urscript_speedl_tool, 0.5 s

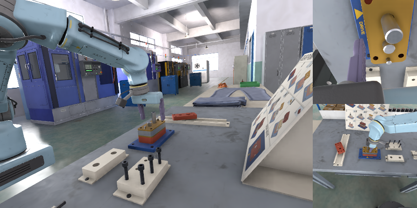R -57 147 584, 6 99 14, 91 0 -41, 69. Camera 237, -1 18 98, 100 8 0

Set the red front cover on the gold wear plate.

speedl(in_tool([0.152, 0.058, -0.044, 0.08, -0.28, -1.37]), a=5)
rq_move(11)
